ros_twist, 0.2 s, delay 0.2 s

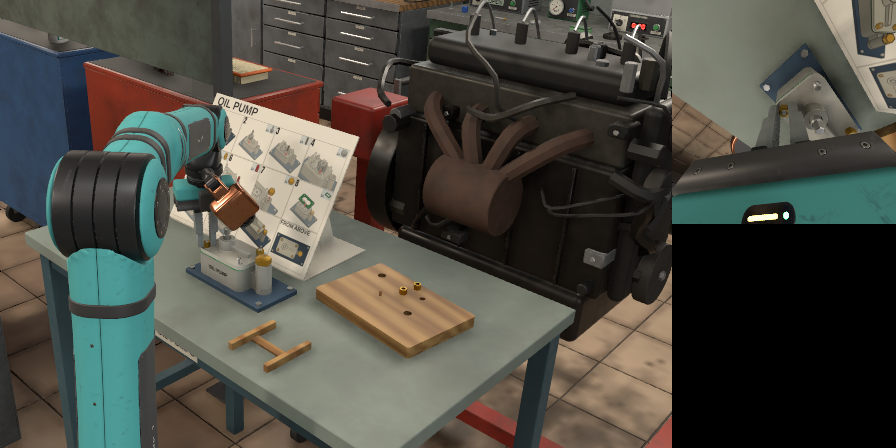R 514 439 920, 0 0 -100, 91 -42 0, 13. Camera -257 -671 1583, 64 64 -42, 71 -70 4

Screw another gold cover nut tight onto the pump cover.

twist: {linear: {x: 0.000, y: 0.000, z: 0.000}, angular: {x: 0.00, y: 0.00, z: 0.00}}
gripper: {position: 0.028}
